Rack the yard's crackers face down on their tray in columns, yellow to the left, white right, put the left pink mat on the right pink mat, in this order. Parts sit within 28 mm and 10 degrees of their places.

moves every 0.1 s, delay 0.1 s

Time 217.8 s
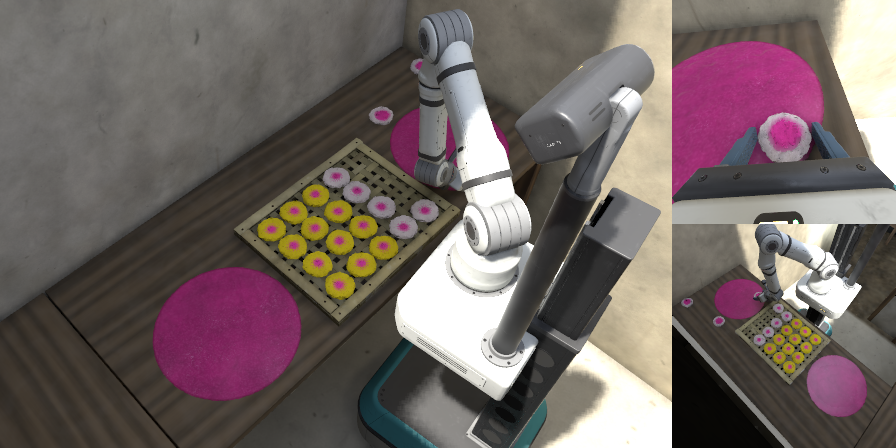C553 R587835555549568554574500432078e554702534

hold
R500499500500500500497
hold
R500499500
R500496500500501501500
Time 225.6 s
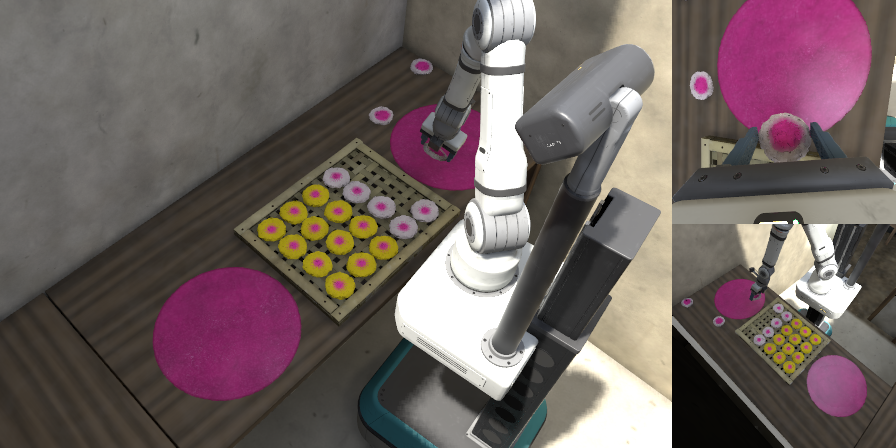C553 R566813558499594534580521444074e573671504

R479496489485491509500
R481498487485491508500
R482499486484491507500
R483500486484491506500
R484501485484491506500
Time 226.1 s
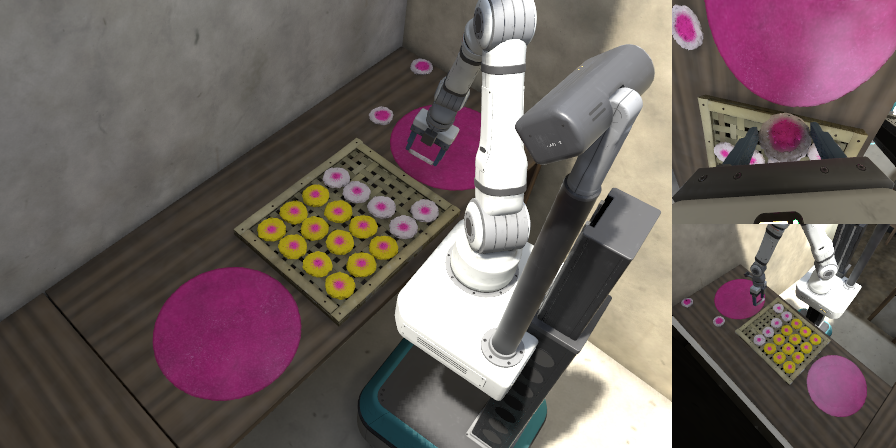C553 R555812550480598501586518452074e574672505

R486502484483491505500
R488502484483491504500
R489502485483491504500
R490503484483491504500
R491504484483492503500
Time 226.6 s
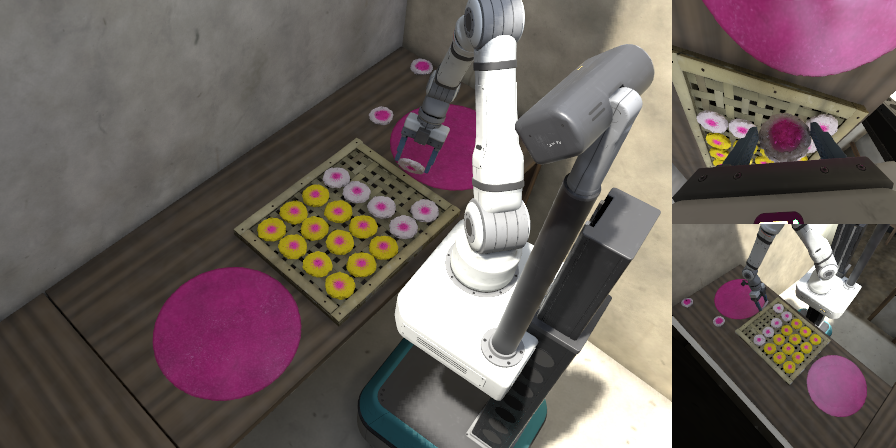C553 R548813542475591468592512463074e572677513

R492505484483492503500
R493505484483492502500
R494506485483492502500
R495507486482492502500
R496509486482492501500
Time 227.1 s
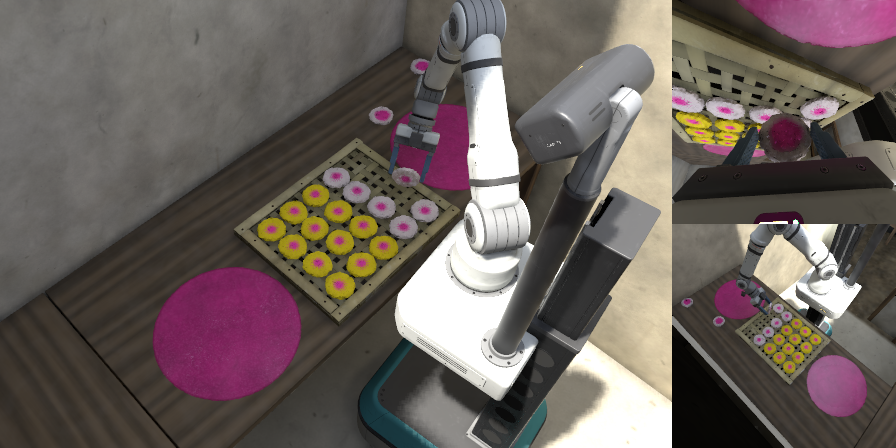C553 R544816534479575438596506474074e567688525

R496510487483492501500
R497511489484493501500
R498509493487495500500
R499506496491497500500
R500503497496498500500
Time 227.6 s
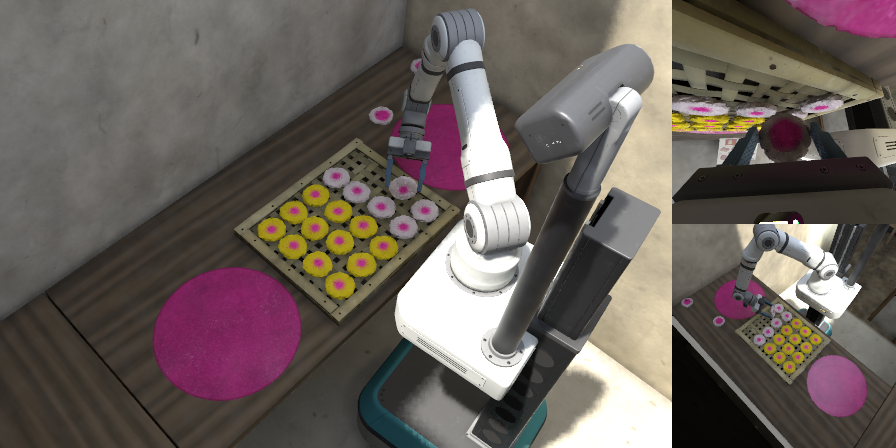C553 R542821528487556418599501485074e561703537

hold
R500500500
hold
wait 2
R500506501
R500512502
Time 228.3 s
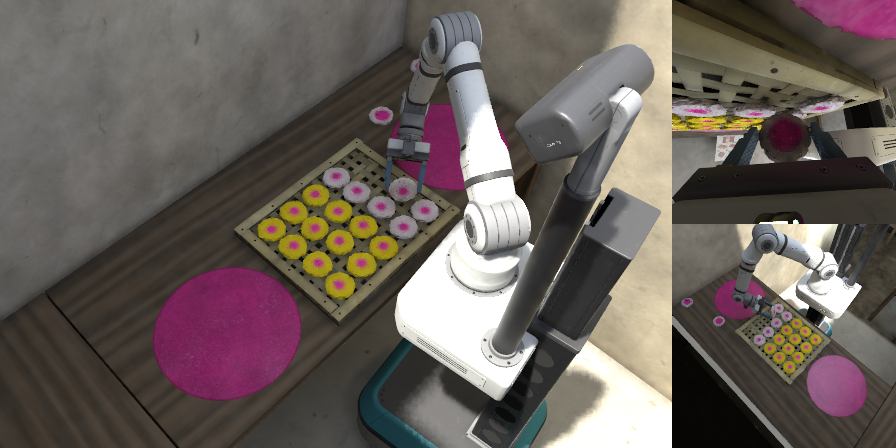C553 R542822528488553416599500486074e560706538

R501512505
R501508509
R501508510
R502508510
R502507508
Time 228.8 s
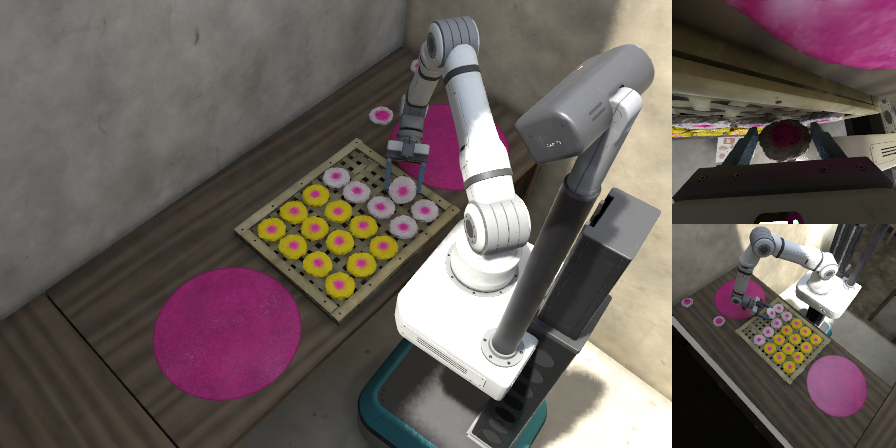C553 R543827531488553416599500486074e560711541

R501506504500500500509
R500504502
hold
hold
hold
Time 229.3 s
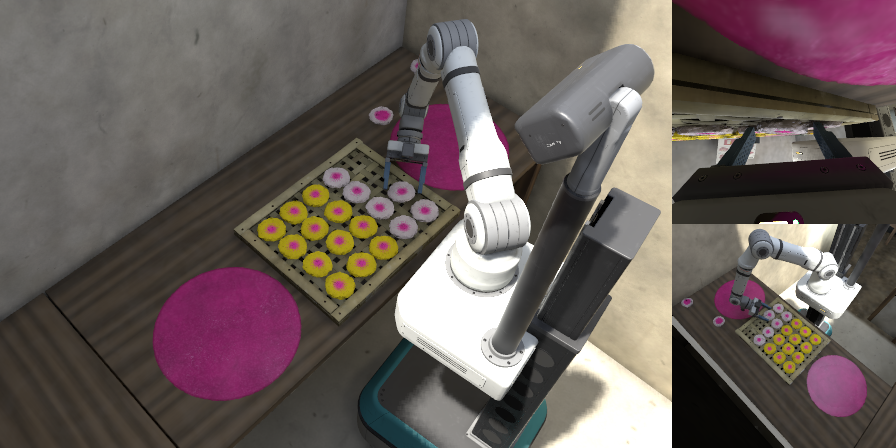C553 R543830533488553416599500486083e560714543

R500496500502500500500
R500491501505499500500
R500485505511498500500
R499482509515497501500
R498483514518497501500
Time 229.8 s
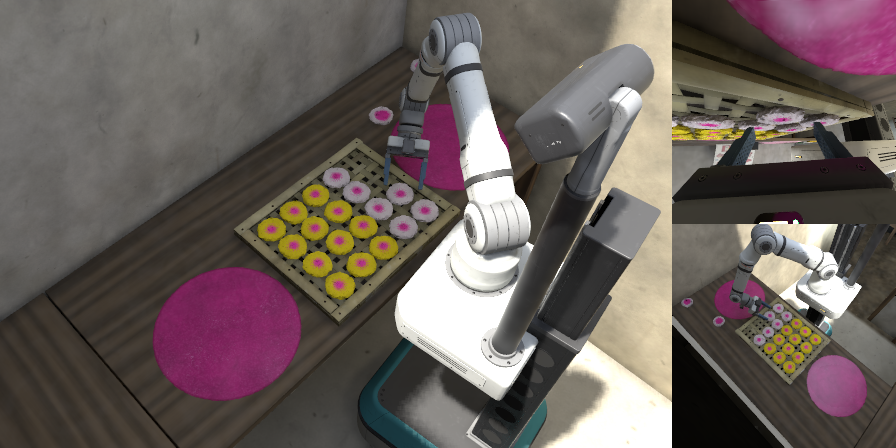C553 R543825535490562422599502488083e560708539

R497486519518497501507
R497489522518497501500
R497491524518497501500
R497493526519497501500
R496494527519497502500
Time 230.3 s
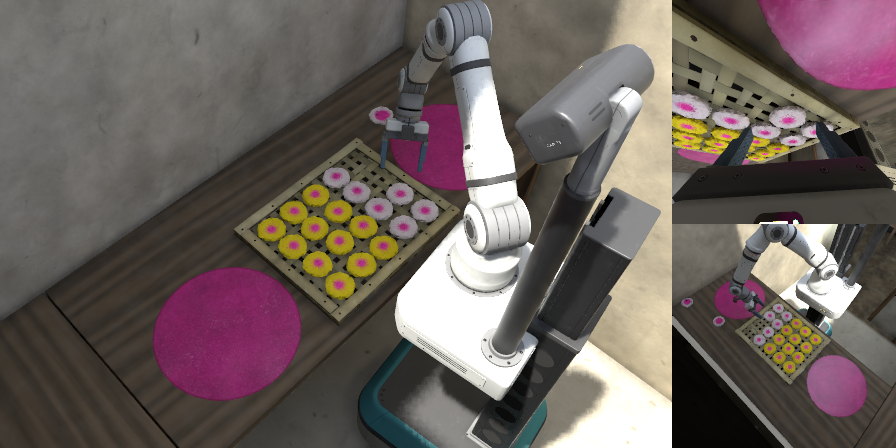C553 R541819546491584446600507495090e561692528

R496495529518497502500
R496497530518497501500
R496498531519496501500
R496498531519496501500
R496498532519497501500
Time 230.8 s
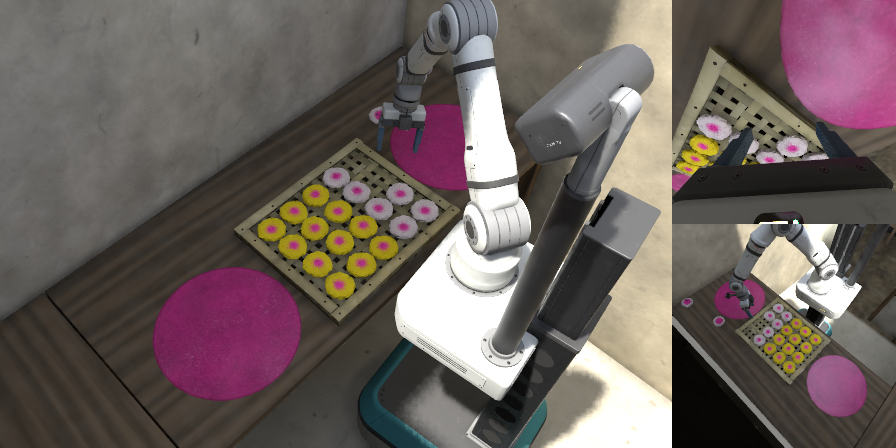C553 R539817562491597477599510505090e562686521

R495498534518497501500
R495499535518496501500
R495500536519496501500
R495501536519496501500
R495502537519496501500
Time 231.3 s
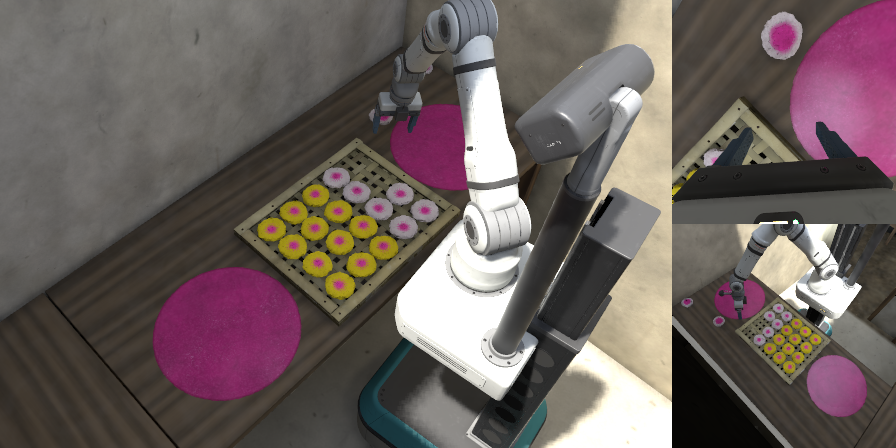C553 R536816578489599506599510514090e561684519

R495503538519497501500
R495503539518497501500
R495505540518496501500
R495507540519496501500
R495509539518496501500
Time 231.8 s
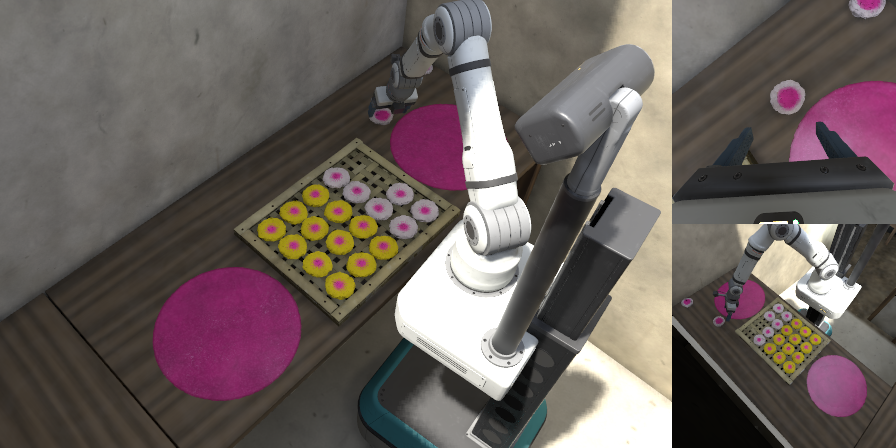C553 R533819601485590541597505525090e560689524

R495510535517496501500
R497509525512497501500
R499506514507499500500
R500502506503500500500
hold
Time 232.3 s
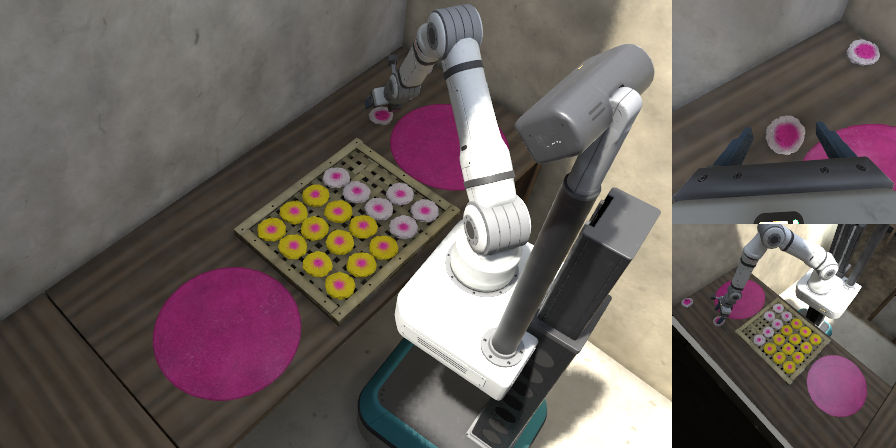C553 R531823614482579558596500530090e558697531

hold
R500500500
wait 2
R500506502503500501500
R499513503506500502500
R499520504508500502500
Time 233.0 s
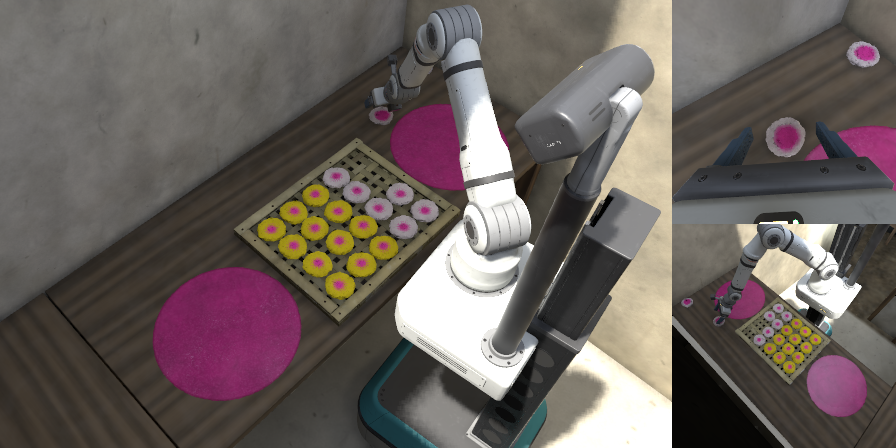C553 R531824615481578560595500530090e557698532

R499521503510500503497
R500520501508500503500
R500517500505500502497
R500512500
R500507500
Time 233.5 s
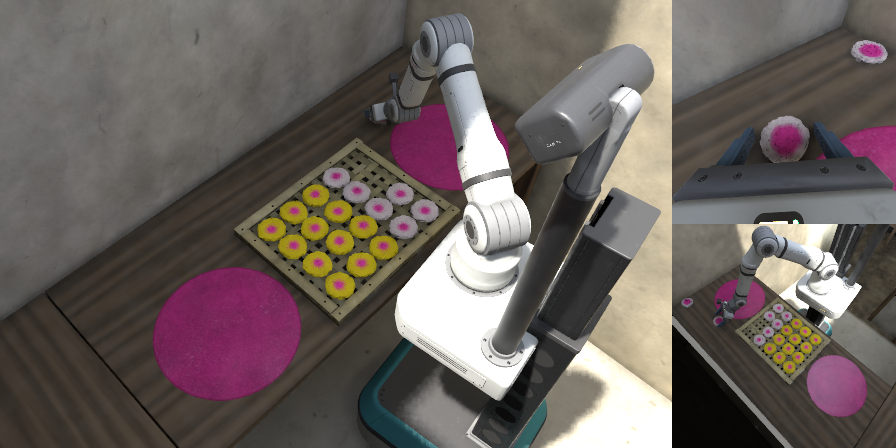C553 R530833616478569569595500530085e556708538

R500503500
R500501500
hold
R500500500500500500497
hold
hold
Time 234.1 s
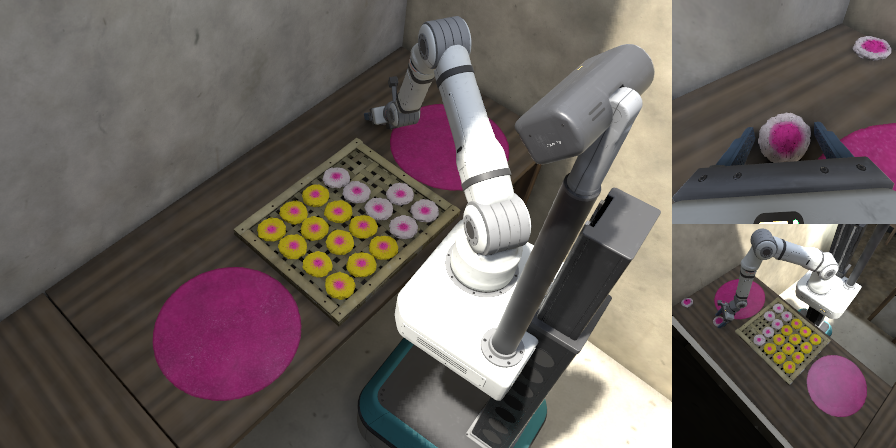C553 R530836616478568570595500530085e555710539

hold
R500499500500500500497
hold
R500500499500500500497
hold
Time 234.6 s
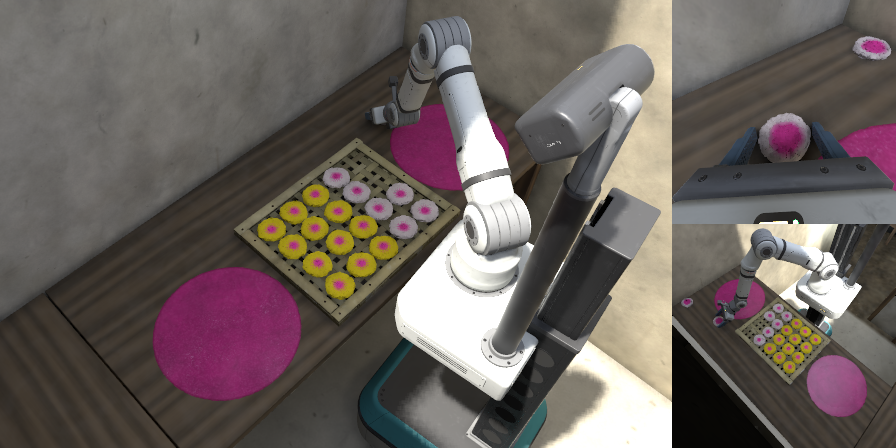C553 R530836616478568570596500530077e555710539

R500500500500500500497
hold
R500498500499500500500
R500494499
R500483497497501500500
R500470494493503500500
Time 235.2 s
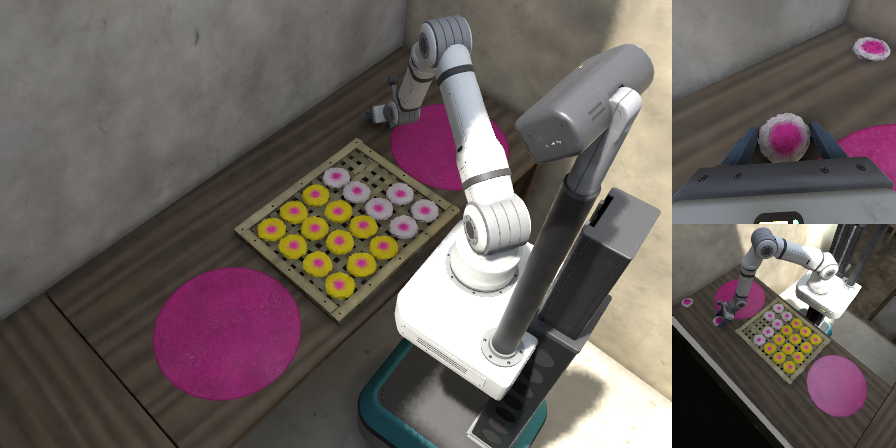C553 R530834616478569569596501529076e555709538

R500463486488504501500
R499465477484505501500
R498471470482505500500
R497479466481504500500
R498485465480504500500
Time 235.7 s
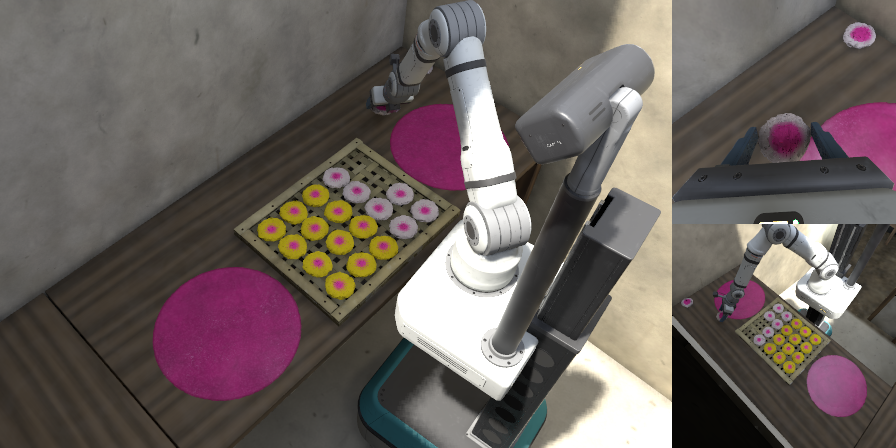C553 R530817605483584551598507521076e558692526

R498490465480504500500
R497493466480504500500
R497495466480503500500
R498496467481503501500
R498498468481503500500
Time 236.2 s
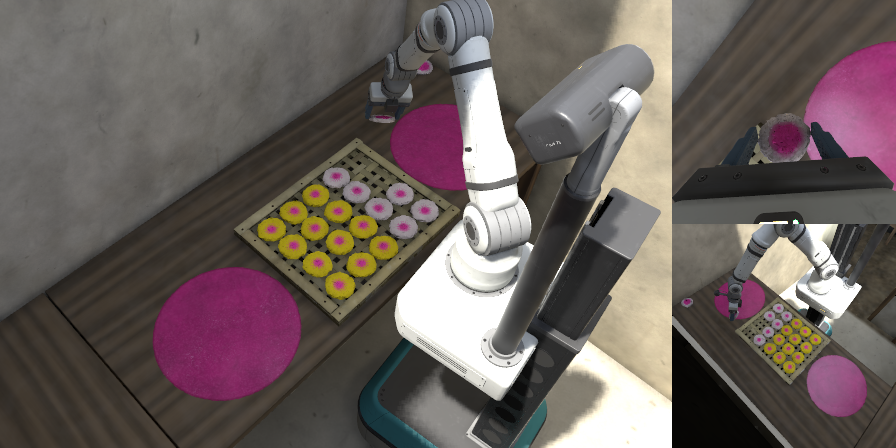C553 R529813589485596523599512511076e559684519

R498499468480503500500
R498500469480503500500
R498500470480503500500
R498501471480502499500
R498502472480502499500
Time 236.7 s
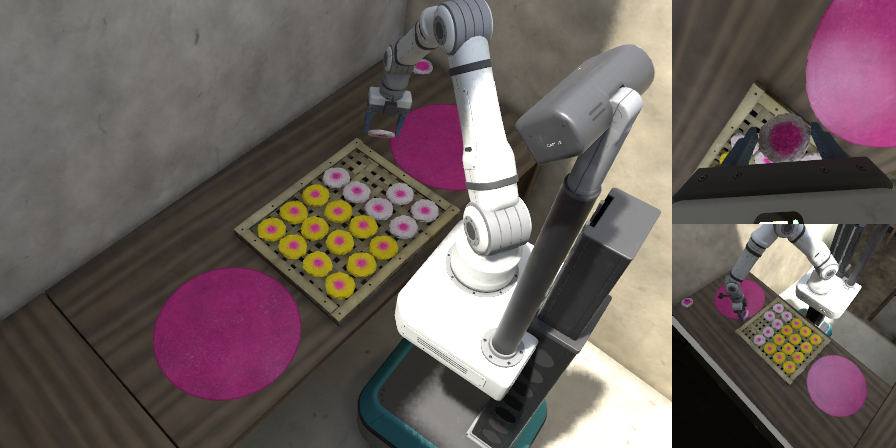C553 R528812570486598485599514500076e559685519

R498503473481502499500
R499503473481502500500
R499503475480502500500
R499505476480502499500
R498506477480501498500
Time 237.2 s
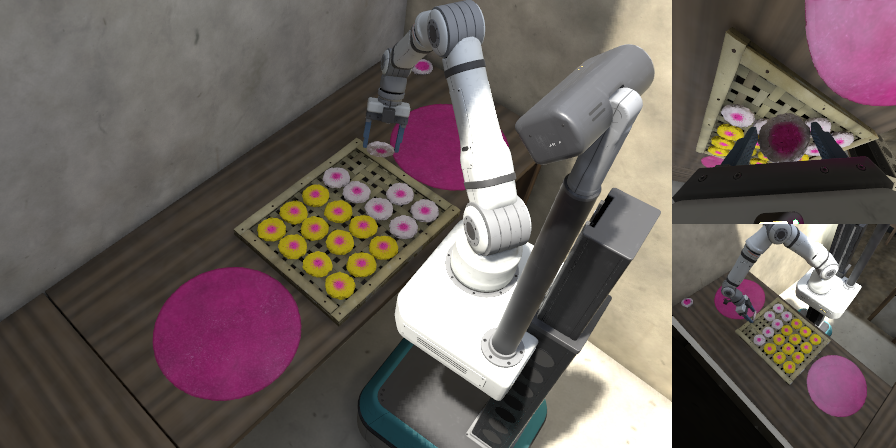C553 R527814556487587452599511492076e557691525

R498507477480501499500
R499508479481501499500
R500510481481501499500
R499512483481501499500
R499511487484501499500
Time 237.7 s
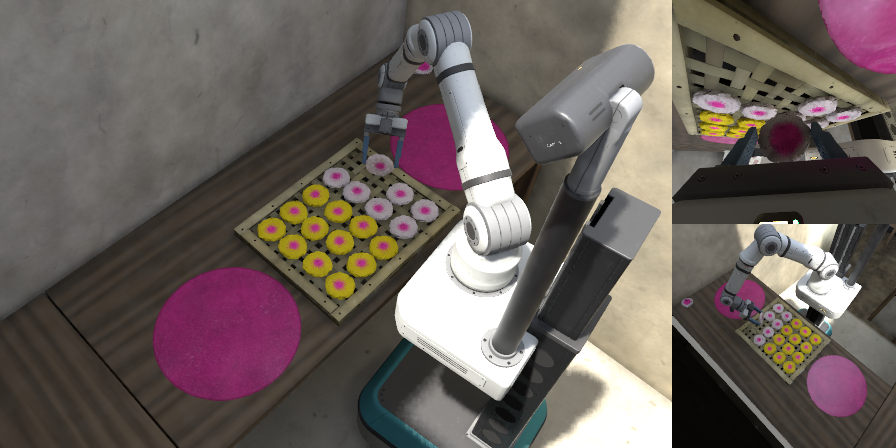C553 R527818545488565425599504487076e554703534

R500509492488501499500
R500506495493500499500
R500503498497500500500
hold
hold
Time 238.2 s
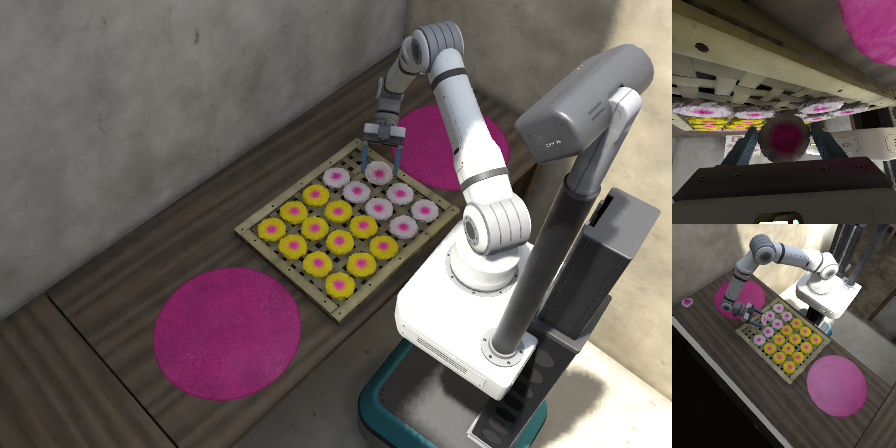C553 R527822542488553416599500486076e552714540

R500506499
R501511499
R501511503
R502508509
R502506511
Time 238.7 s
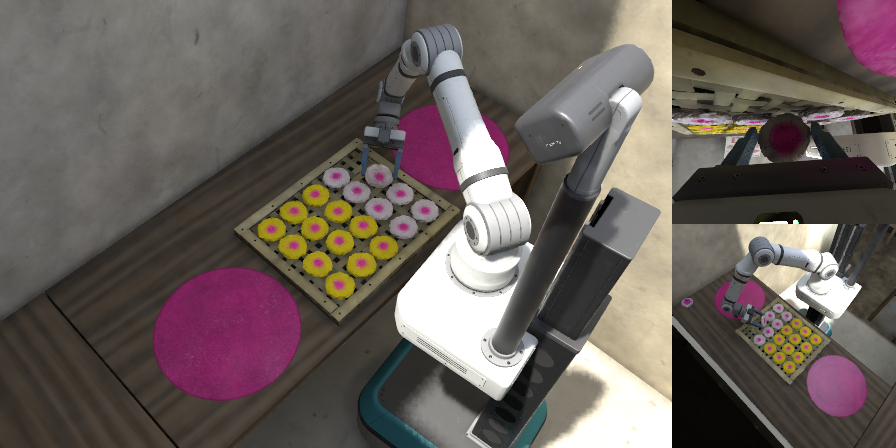C553 R527826542488553416599500486076e552717541

R502506510
R501507507
R501508504500500500509
R500505502
hold
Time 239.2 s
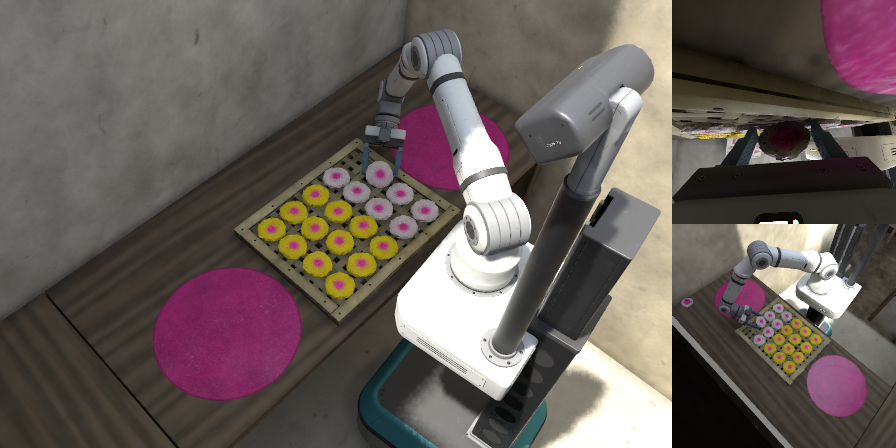C553 R528829547488553416599500486077e552722544

hold
hold
R501496500502499498500
R501490502505498497500
R503484509510497495500
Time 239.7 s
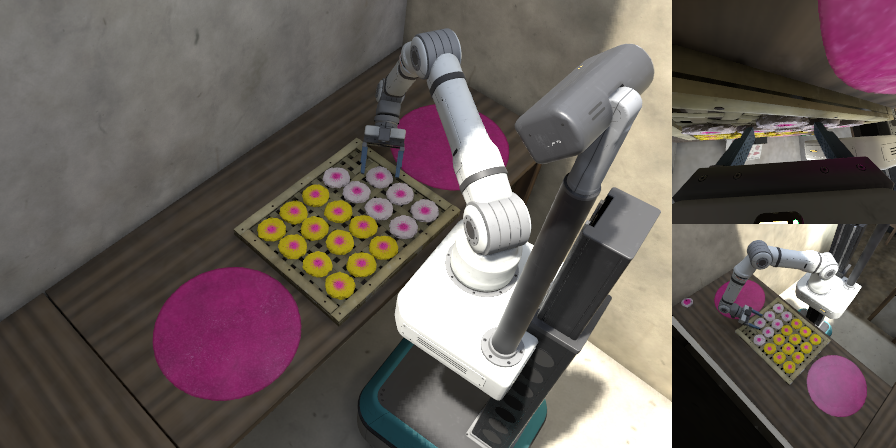C553 R528828547490555417599499487085e552721544

R506481517514496492500
R508482525516497491500
R509486530517498491505
R511490535518499491500
R512492537518499491500
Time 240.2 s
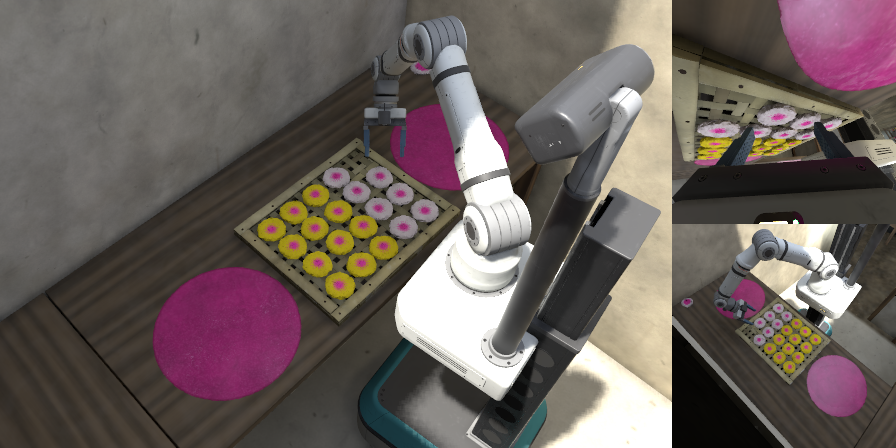C553 R531820559503575434599488490087e552708537

R512493539518499491500
R513495540518500492500
R513496541518501492500
R514496542518501492500
R514497544518501492500
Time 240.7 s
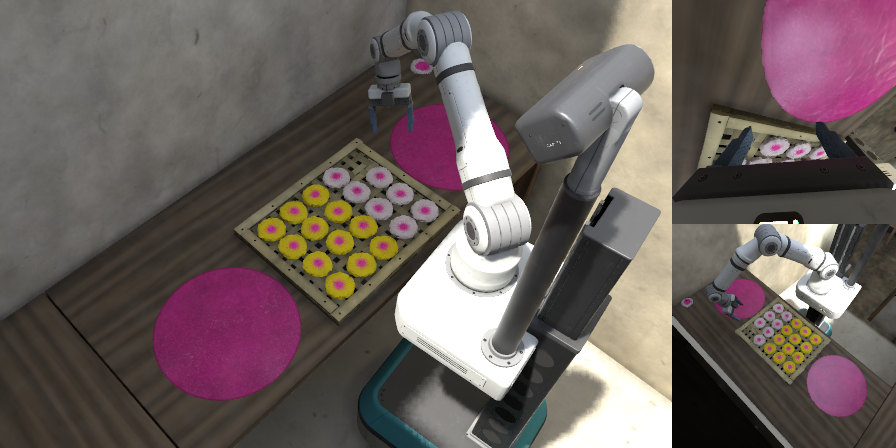C553 R538817580515591462596477484090e554704534

R514497545519501493500
R515498546519501493500
R515499547519501494500
R515500548519501494500
R516500550519501495500
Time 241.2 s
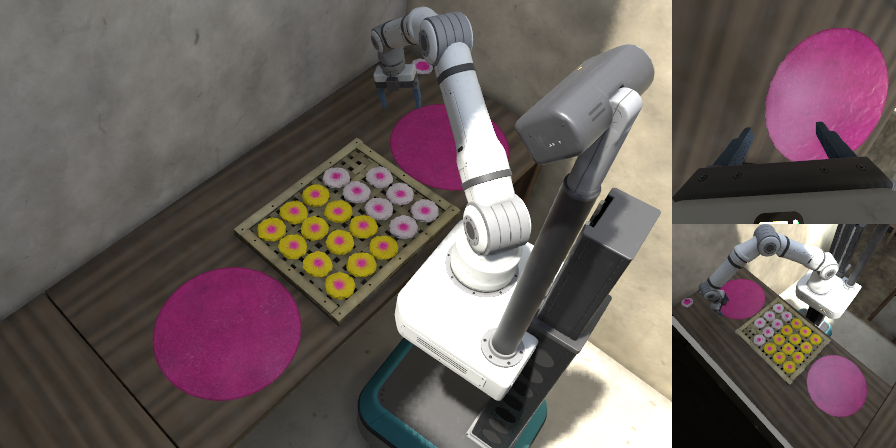C553 R545816605526596494593474474090e555705536

R517500551520501496500
R517501552520501496500
R517501554520501497500
R517502554519500498500
R518502554519500499500
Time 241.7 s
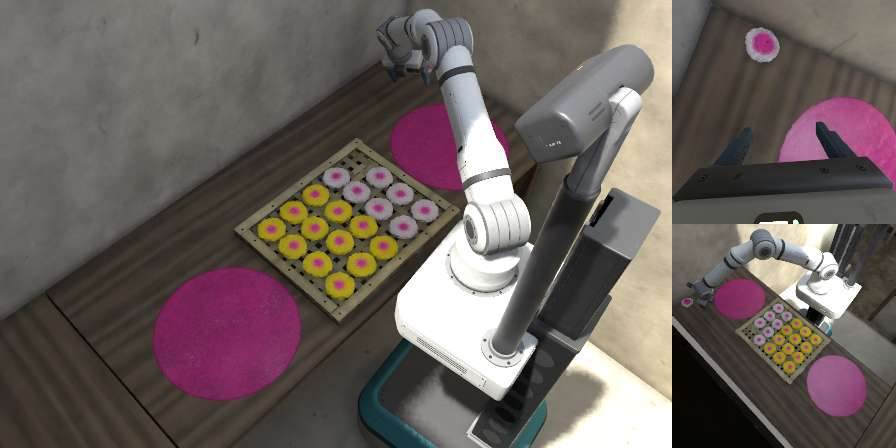C553 R553816633532591527591479463090e557711540

R518503554519499500500
R517505554519499500500
R517506553518498501500
R516508549517498501500
R514508542515498501500
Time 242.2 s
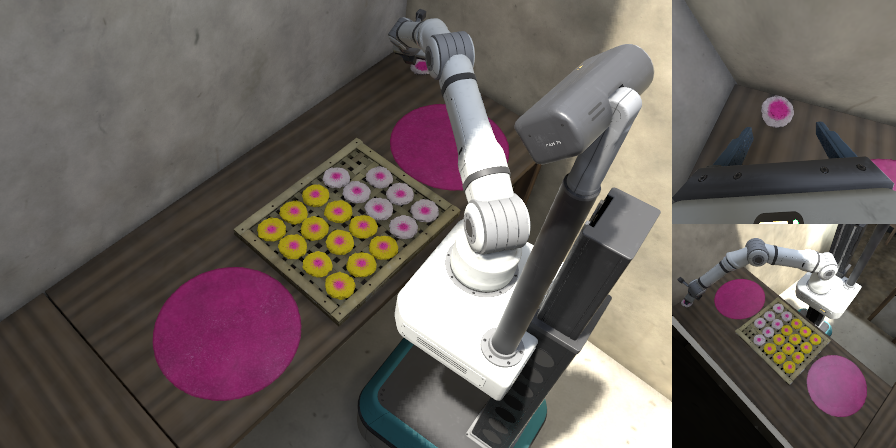C553 R562818661530578555591493460090e561725548

R510506529511498501500
R506504517507498501500
R503501507
R501501503
hold
